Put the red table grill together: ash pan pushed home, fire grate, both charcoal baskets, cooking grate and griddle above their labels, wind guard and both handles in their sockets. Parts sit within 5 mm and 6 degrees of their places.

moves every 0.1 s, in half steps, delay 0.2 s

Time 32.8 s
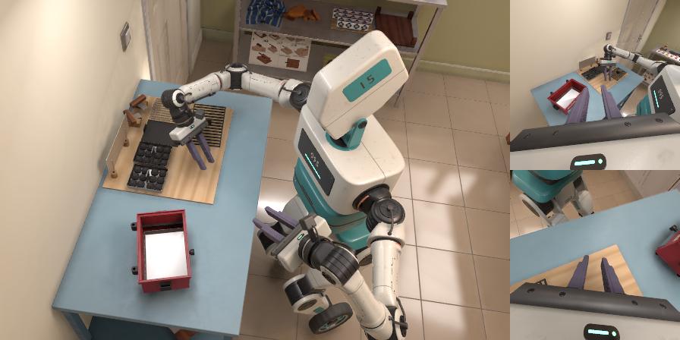C553 R487837508545583467441500419030e508799582 L525747401447549569569477569030e602777347

R494502612502470499500e515468524
R495502609502470499500e513458522
R495500600502470499500e511450519
R493500591500474500500e509448516
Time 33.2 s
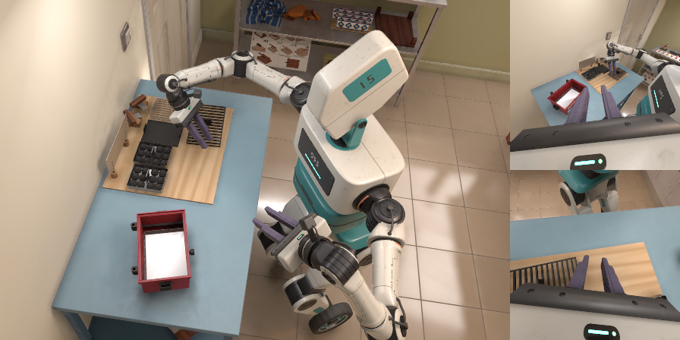C553 R485837532552583478461500408030e513791589 L525747401447549569569477569030e602777347

R494500588500476500500
R495502587502476499500
R496502581502478499500
R496500564503482500500
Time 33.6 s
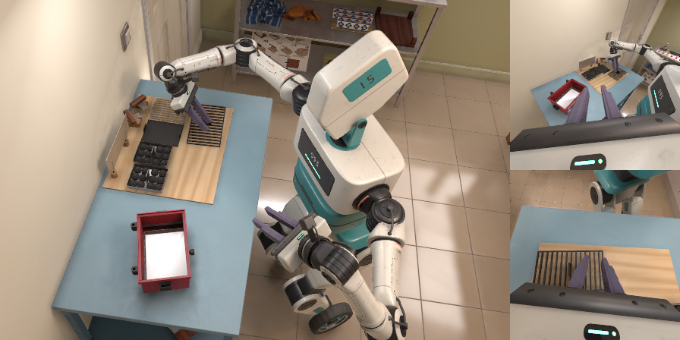C553 R484837553555582488480499402030e515781592 L525747401447549569569477569030e602777347

R497502544503488500500
R498502521e500482497
R500500507500496500500e499486498
hold
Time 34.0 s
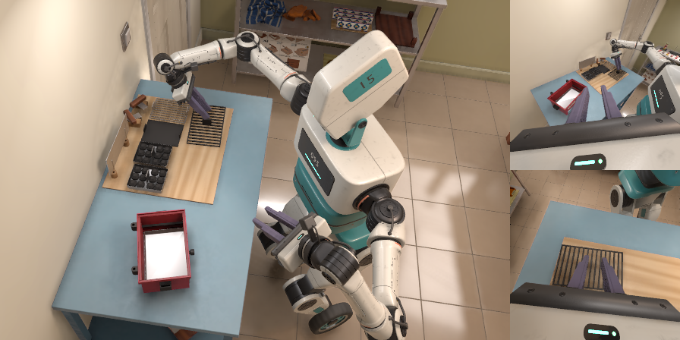C553 R483837567557582496493500400030e516776593 L525747402447549569569477569030e602777347

hold
R503522500
R506542501502500499500
R506552501
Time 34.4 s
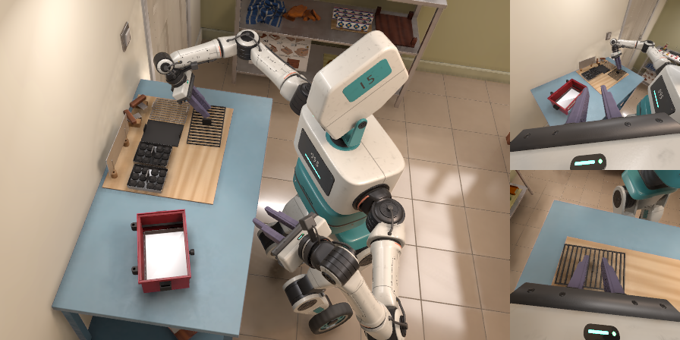C553 R483837568557582496494500400030e516774593 L525747401447549569569477569030e602777347

R502552499
R500540500
R501528502
R501516504
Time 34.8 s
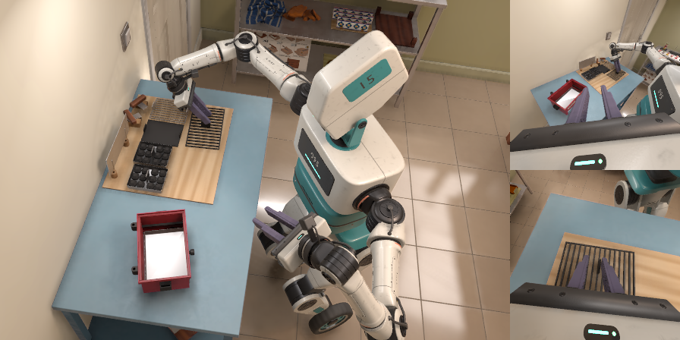C553 R484847568558582497494500400031e515776592 L525747401447549569569477569030e602777347

R502508506503500500469
hold
hold
hold
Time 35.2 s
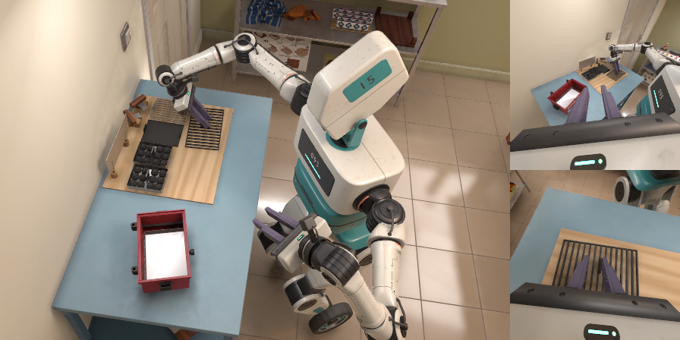C553 R484850567557582497494500400031e514777592 L526747401447549569569477569030e602777347

hold
hold
hold
hold
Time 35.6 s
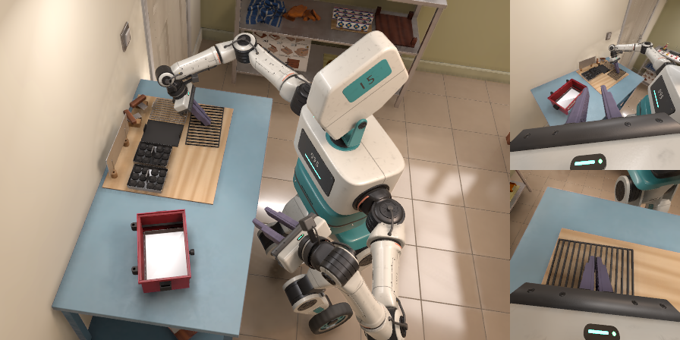C553 R484850567557582497495500400004e514777592 L525747401447549569569477569030e602777347

R502502506
R500502503500500500500
hold
hold
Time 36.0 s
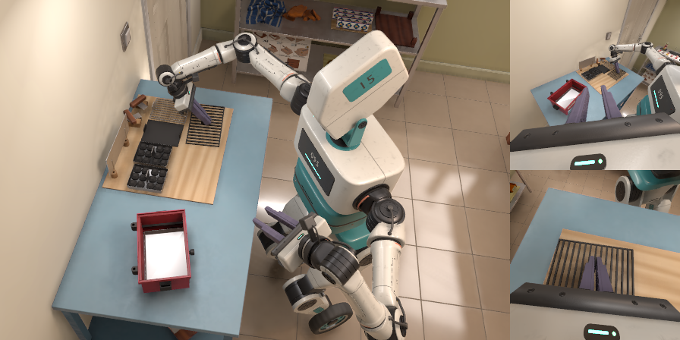C553 R484850568557582497494500400004e515777592 L526747402447549569569477569030e602777347

R500480500
R499458496500502500500
R497444478500510500500
R494442460500520500500
R491456443500530500500
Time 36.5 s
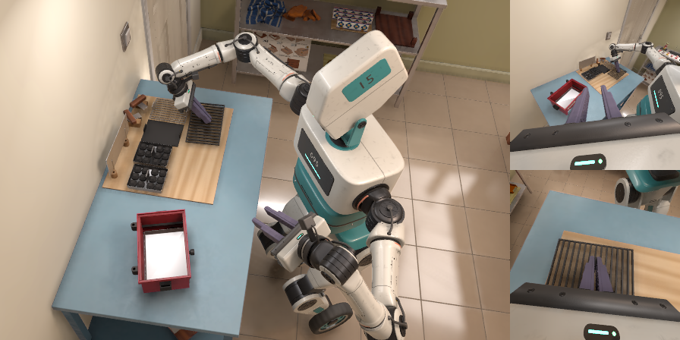C553 R484847568557582497494500400004e516776593 L525747402448549569569477569030e602777347

R490472431500536500500
R489480427500538500500
R489480427501538502500e499492498
R488478428501538502500e499488498
